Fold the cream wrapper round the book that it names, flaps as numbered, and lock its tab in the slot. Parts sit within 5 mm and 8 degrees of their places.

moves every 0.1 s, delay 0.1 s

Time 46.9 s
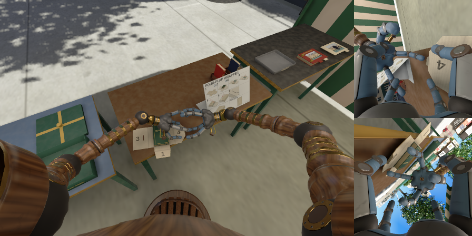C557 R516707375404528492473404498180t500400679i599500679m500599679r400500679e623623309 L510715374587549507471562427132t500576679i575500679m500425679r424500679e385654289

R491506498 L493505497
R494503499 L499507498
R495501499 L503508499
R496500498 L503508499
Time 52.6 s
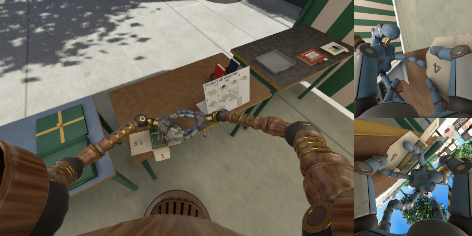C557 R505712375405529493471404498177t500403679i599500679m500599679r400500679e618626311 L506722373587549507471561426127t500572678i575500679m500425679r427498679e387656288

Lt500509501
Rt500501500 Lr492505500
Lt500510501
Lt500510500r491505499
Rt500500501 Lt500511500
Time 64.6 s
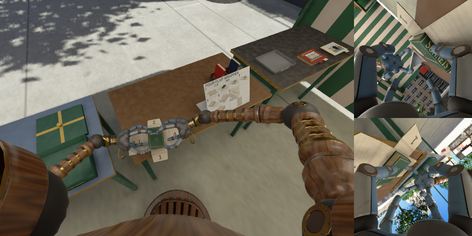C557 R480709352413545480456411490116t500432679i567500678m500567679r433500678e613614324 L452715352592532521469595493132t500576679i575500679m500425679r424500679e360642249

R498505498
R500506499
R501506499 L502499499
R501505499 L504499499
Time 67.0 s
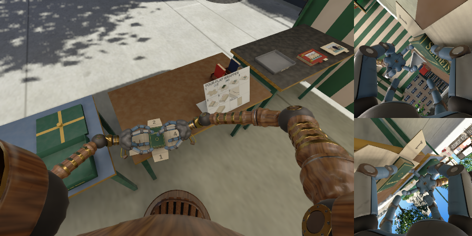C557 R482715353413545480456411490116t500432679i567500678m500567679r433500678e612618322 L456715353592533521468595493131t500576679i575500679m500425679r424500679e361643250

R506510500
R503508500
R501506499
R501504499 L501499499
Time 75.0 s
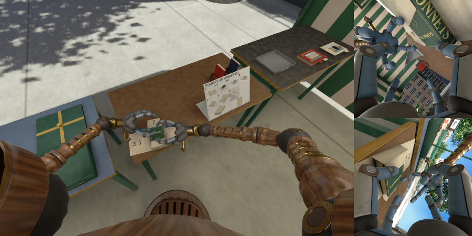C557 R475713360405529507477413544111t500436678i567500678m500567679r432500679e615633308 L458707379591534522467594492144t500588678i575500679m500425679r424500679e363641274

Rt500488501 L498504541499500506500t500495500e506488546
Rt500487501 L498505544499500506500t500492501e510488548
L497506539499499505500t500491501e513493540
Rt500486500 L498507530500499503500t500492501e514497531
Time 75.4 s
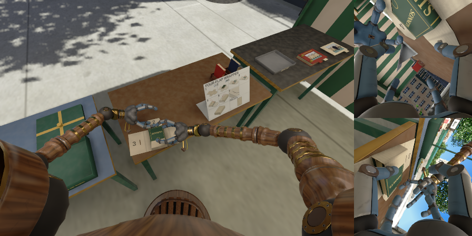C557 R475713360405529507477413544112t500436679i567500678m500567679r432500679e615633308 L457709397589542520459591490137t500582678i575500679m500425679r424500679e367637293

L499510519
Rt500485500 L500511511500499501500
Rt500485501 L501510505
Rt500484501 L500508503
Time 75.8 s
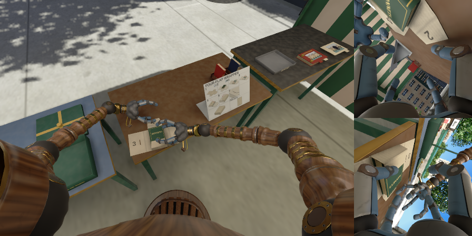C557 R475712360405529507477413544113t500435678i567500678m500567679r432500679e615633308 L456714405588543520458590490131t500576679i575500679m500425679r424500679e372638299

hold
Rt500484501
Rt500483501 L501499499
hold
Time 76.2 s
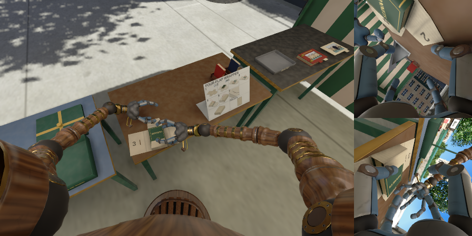C557 R475712360405529507477413544114t500434679i567500678m500567679r432500679e615633308 L456716405588544521458590490131t500576679i575500679m500425679r424500679e373638300

Rt500483500
Rt500483500
Rt500482500
R501505498 L499502498
R501506498 L499505496
Rt500481500 L500503494
Rt500480500 L502500494
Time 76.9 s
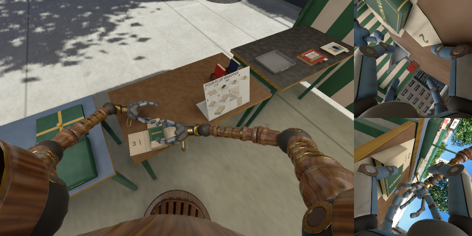C557 R475713360405529507477414545113t500435678i567500678m500567679r432500679e615633308 L456717405587544521458590490131t500575679i575500679m500425679r424500679e373639299

L502497495
Rt500479500 L502496496
L503494496
L503492496
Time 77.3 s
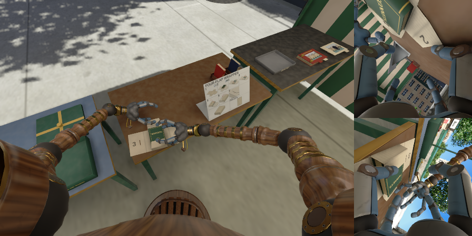C557 R475713360405529507477414545113t500435678i567500678m500567679r432500679e615633308 L456716404587544522457590490131t500576679i575500679m500425679r424500679e371639297

L503491494
Rt500479500 L503490493t500500499e494494500
L504489491
L505488490
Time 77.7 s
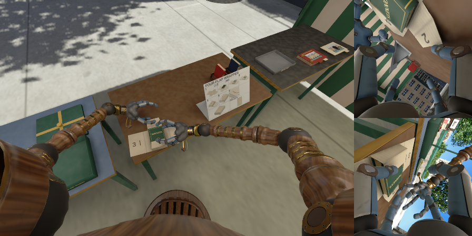C557 R475713360405529507477414545114t500434678i567500678m500567679r432500679e615633308 L456712402587544522457590491131t500576679i575500679m500425679r424500679e368637295

L506489487
Rt500479501 L506489485
L507491483t500500501
L507493484
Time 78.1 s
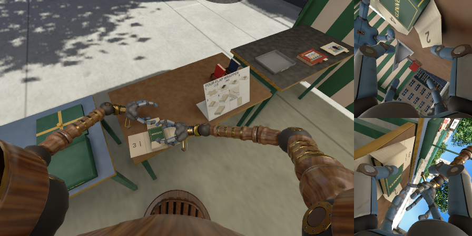C557 R475713360405530507476414546114t500434678i567500678m500567679r432500679e615633309 L457708398587544522457590491130t500574678i575500679m500425679r424500679e364635291

L503492500t500502501e499495506
R500506499 L496492517e504494519
Rt500480500 L493506527e515501526
L493520527e524508527
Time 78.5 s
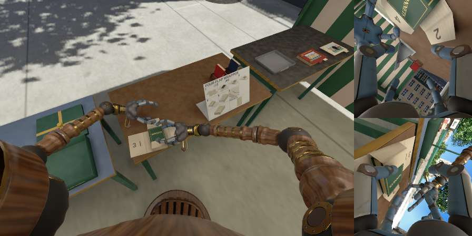C557 R475712360405530507476414545114t500434679i567500678m500567679r432500679e615633309 L457705401587544521457590490131t500576679i575500679m500425679r424500679e366634297

Rt500480500 L496527516e524511519
L500526504
L501515498
hold
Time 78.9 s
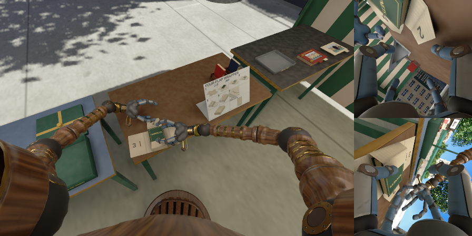C557 R475713360405530507476414546114t500434678i567500678m500567679r432500679e615633309 L455716406588543520458590490131t500576679i575500679m500425679r424500679e373638300

hold
L500500499
hold
hold
L501500492
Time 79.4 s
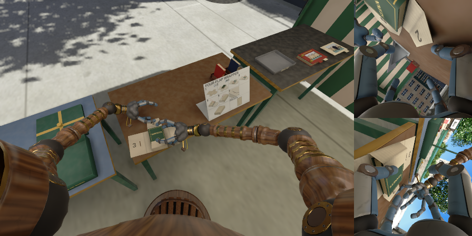C557 R475713360405530507476414545114t500434678i567500678m500567679r432500679e615633309 L455717406587544521458590490131t500576679i575500679m500425679r424500679e373638300

L501500485
L502500484
L504500486
L505500487e496500494
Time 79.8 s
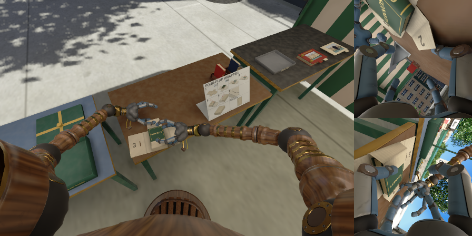C557 R475713360405530507476414545114t500434678i567500678m500567679r432500679e615633309 L455717401587544521457590490131t500576679i575500679m500425679r424500679e371640295

L506498486
L505492487500498498500
L503485488500495495500
L503481486500496495500t500502500
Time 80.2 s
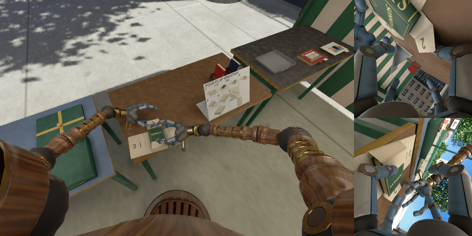C557 R475713360405530506476414546114t500433678i567500678m500567679r432500679e615632309 L456714397587543523458590490130t500575679i575500679m500425679r424500679e367640288

L503479485500498496500e490498484
L504480481500500497500
L504483477500500497500
L504487474500500497500
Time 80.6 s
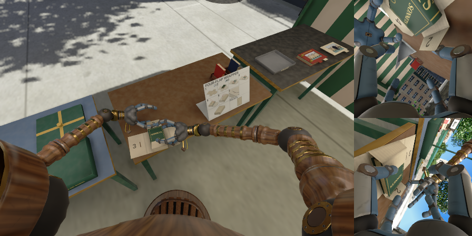C557 R475712360405530506476414546114t500434678i567500678m500567679r432500679e615632309 L457706390588539526462592490133t500577679i575500679m500425679r424500679e362639279

Rt500481501 L504491475500500497500e495501480
L503495484
Lt500498500
L501500499
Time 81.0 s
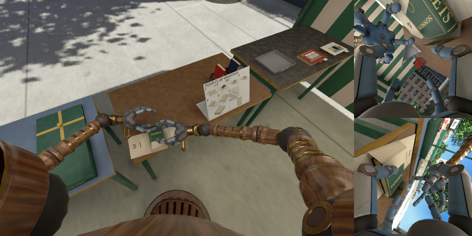C557 R475713360405530506476414546114t500434678i567500678m500567679r432500679e615633310 L458702382589536527465593490132t500577679i575500679m500425679r424500679e360639273

hold
hold
hold
R501502499t500481500 L500500501
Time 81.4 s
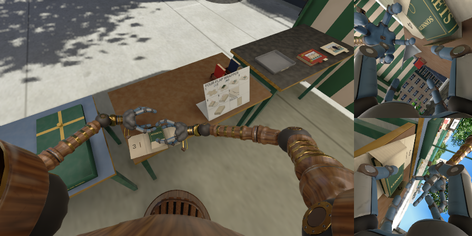C557 R475713360405530506476414546114t500434678i567500678m500567679r432500679e615632309 L458703382590536526465593490131t500576679i575500679m500425679r424500679e360639273

R501499499 L499500504t500499499
R501497497 L499500508
R501494492502500500500t500485500 L499499510500501500500t500501500
R499492483506496498500t500488500 L499499514500503501500
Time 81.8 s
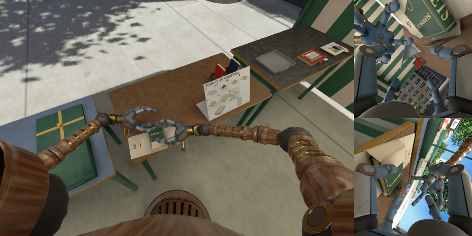C557 R475711359405530507477414545121t500426679i567500678m500567679r432500679e617632308 L458703384590536526466593490130t500574678i575500679m500425679r424500679e361639275

R496491475511492495500t500493500 L499499517500505502500
R495494473513491494500t500499500 L500499512500504501500e504494525
R495497473514491495500t500503500 L502499504500502501500e501495514
R495499472514491496500t500505500 L505500499500502502500
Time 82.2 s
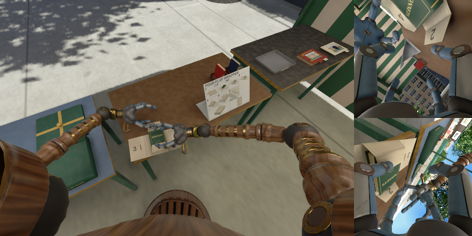C557 R473708349407536502466410528127t500420679i567500678m500567679r432500679e619626311 L457703390591537520464593492131t500576679i575500679m500425679r424500679e362637284

R495501472514491496500t500506500 L509500497499504503500
R496504474514491495500t500506500 L514503496499505505500
R496506477513491495500t500505501 L518505495499505507500
R496508480511492495500t500503501 L517508494499505507500
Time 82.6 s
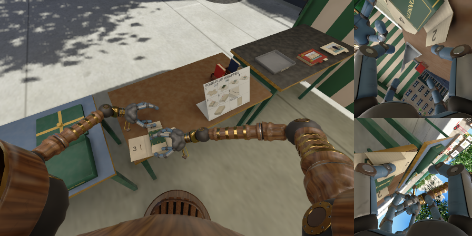C557 R471710338410543498457410503118t500430679i567500678m500567679r432500679e618622315 L462704389589543514458590493131t500576679i575500679m500425679r424500679e362634290

R496509484510493496500t500501500 L512511493499504506500e502492517
R498512489508494498500t500499500 L509510493500503504500e502495512
R498513492506496500500 L506506494500502502500
R499512494505497500500t500493501
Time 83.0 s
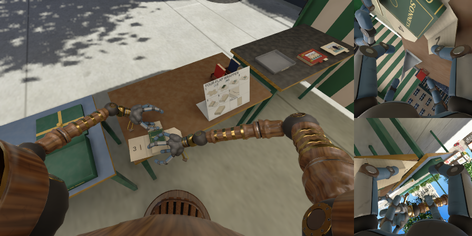C557 R470714332412547496454413485112t500436679i567500678m500567679r432500679e616623316 L466709386587549509451587495131t500576679i575500679m500425679r424500679e363631294

R500509497504498500500t500496500 L501500498
R501505498
hold
Rt500501500
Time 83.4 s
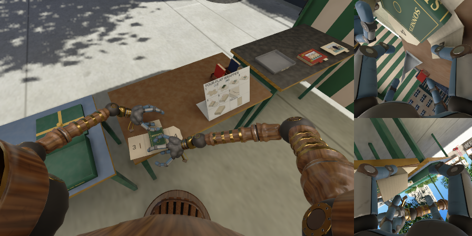C557 R469718331412547496454413480117t500431679i567500678m500567679r432500679e615625315 L467709386586550508451587495131t500576679i575500679m500425679r424500679e363631294

hold
hold
R498502499 L502499499500500501500
R496504498500500501500
R496503499 L501500500
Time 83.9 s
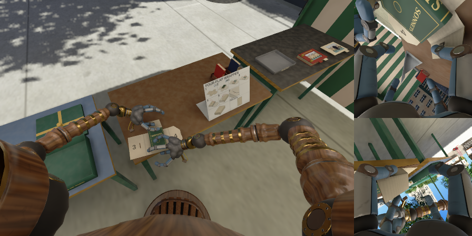C557 R468719331412547496455413480116t500432679i567500678m500567679r432500679e614626315 L467709386586550508450586495131t500576679i575500679m500425679r424500679e363631295

R498501502
R498500504 L501499500
R498499506 L501500501
R499499507
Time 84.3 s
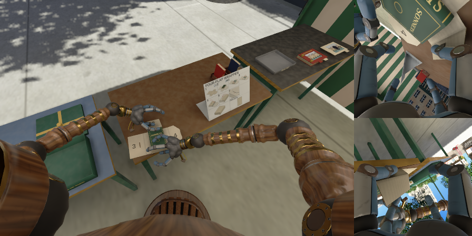C557 R467719333412547496455413481116t500432679i567500678m500567679r432500679e612627315 L467710387586550508450586495131t500576679i575500679m500425679r424500679e363631295

R499500508 L501499500
R499500506 L501499500
R499499504 L501500500
R499499503 L501504500
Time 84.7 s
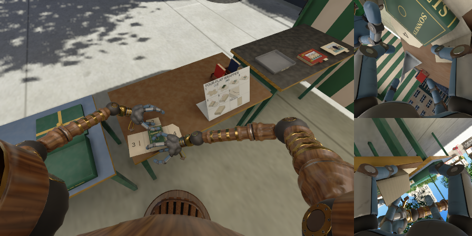C557 R466719336412547496455413481115t500432679i567500678m500567679r432500679e611627316 L467710387586550508450586495131t500576679i575500679m500425679r424500679e364631296

R500499502 L501509499
L502511498
L502510498
L501507498
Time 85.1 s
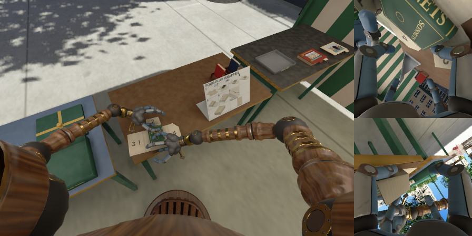C557 R466719337412547496455413481115t500432679i567500678m500567679r432500679e611627317 L467714387586550508450587495131t500576679i575500679m500425679r424500679e366634295

L501503497
L502501495
L502500494
L502500495e500499502
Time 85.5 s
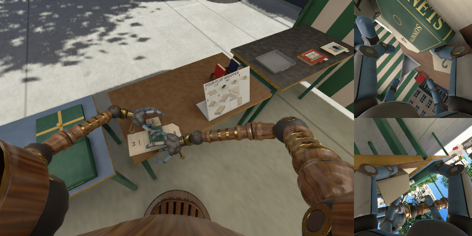C557 R466719337412547496455413481115t500432679i567500678m500567679r432500679e611627316 L467716386586550508450586495131t500575679i575500679m500425679r424500679e366635294

L502500496t500501500e501498503
L502499496
hold
Li502500499
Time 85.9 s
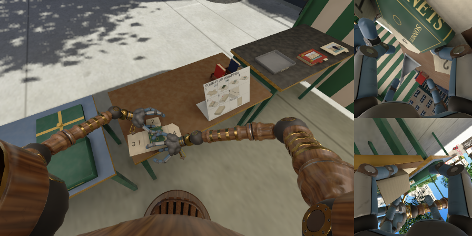C557 R466719337412547496455413481115t500432679i567500678m500567679r433500679e611627316 L468716385586550508450586495131t500575679i574500679m500425679r424500679e366635294

hold
hold
R504495500496503501500r498500500 L499499501i503499500
R507490501491506502500 L496499503500499500500t500502500i504499500
R510483504488508503500 L489499503500495498500t500501500
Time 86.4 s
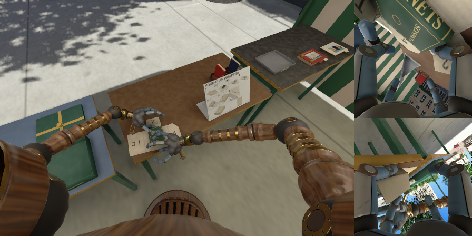C557 R467717337411545497455411488115t500432679i567500678m500567679r432500679e613627315 L467716386586550509450586495132t500576679i576500679m500425679r424500679e366635294

R512476508486509504500 L484500501501491496500i501500500
R512474515486509504500 L485502499501490496500t500499500i499500500
R510477521486508504500r501500500 L490503498501492498500
R507487521486507505500 L495505498500496499500
